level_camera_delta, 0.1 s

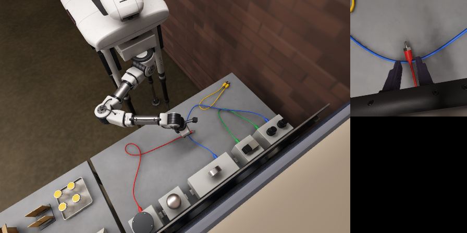R 23 1118 482, 31 94 15, 41 1 -91, 28. Base. Camera 1177, -4 89 46, 100 5 0

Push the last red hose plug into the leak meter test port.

R506519503500499500500
